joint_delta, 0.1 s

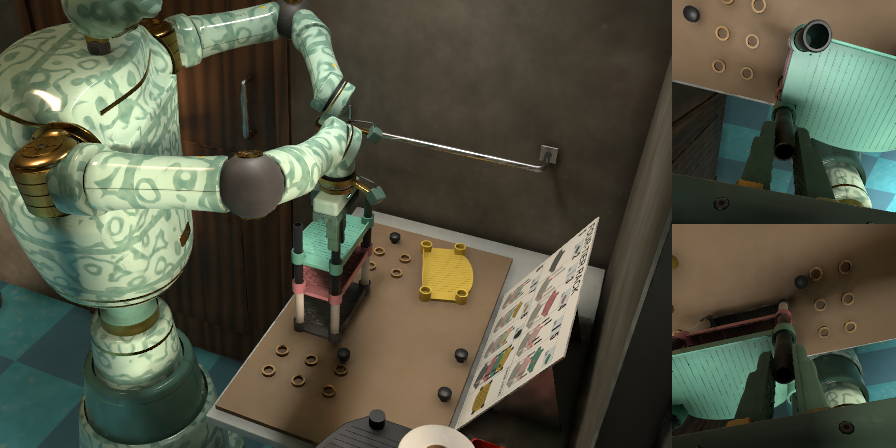R joints 102 12 -108 91 124 -89 119, 444 -20 270, 1 -1 -100, -28 -96 1, 17. L joints 99 41 -104 112 117 -94 84, 418 165 269, 2 0 -100, -28 -96 -1, 17. Torso joints 417. Base. Camera 552 -1130 1114, -8 81 -59, 99 11 2

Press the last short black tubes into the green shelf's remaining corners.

R500500499502501501501483 L501501499503501501501483 T499
